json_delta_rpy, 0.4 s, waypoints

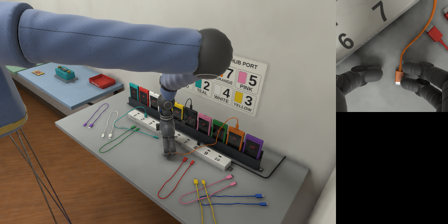R 660 -299 862, -1 -6 -100, -56 -82 5, 30, tips 0 -27 159, 15 25 160, -15 26 160. Base. Camera 39 -950 1661, 58 61 -54, 73 -69 1

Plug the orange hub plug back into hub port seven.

{"arm": {"position": {"x": -1.1, "y": -0.9, "z": -3.8}, "thumb": {"thumb_x": 0.0, "thumb_y": 0.7, "thumb_z": -0.8}, "index": {"index_x": 0.0, "index_y": 0.1, "index_z": -0.1}, "middle": {"middle_x": 0.0, "middle_y": 0.1, "middle_z": 0.0}}}
